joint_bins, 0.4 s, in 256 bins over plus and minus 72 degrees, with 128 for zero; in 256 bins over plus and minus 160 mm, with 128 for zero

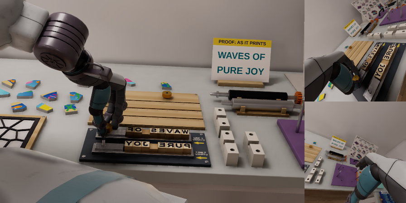R joints 129 63 -63 101 -105 89 -146, 774 -385 313, 0 0 -100, 100 0 0, 119, tips 21 -14 152, 30 130 154, 6 130 155. L joints 148 43 -120 119 58 -59 81, 738 104 42, 1 2 -100, -99 12 -1, 15, tips 24 -38 153, 33 -74 155, 9 -73 154. Torso joints 282. Camera 26 -273 502, 84 32 -45, 37 -93 5

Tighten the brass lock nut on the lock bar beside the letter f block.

128 128 128 128 128 128 128 255 128 128 128 128 128 128 128 128 128 132 131 122 124 144 153 86 0 127 128 129 128 128 128 128 128 128 129
